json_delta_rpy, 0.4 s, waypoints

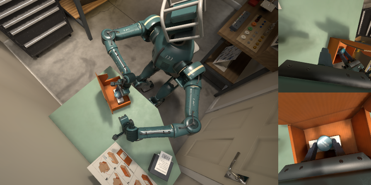R 469 17 56, 42 -6 -91, -16 -99 0, 49. L 544 199 107, 1 -54 -84, -14 -84 53, 0. Base. Camera 579 326 981, -25 -24 -94, -83 55 8

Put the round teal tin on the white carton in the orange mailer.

{"right": {"position": {"x": 0.5, "y": 1.1, "z": -2.8}, "grip": 0.43}, "left": {"position": {"x": 0.1, "y": -0.2, "z": -0.1}, "rotation": {"roll": -0.1, "pitch": 0.0, "yaw": -0.1}, "grip": 0.03}, "base": {"forward": 0.1, "left": 0.1, "turn_left": 0.0}}
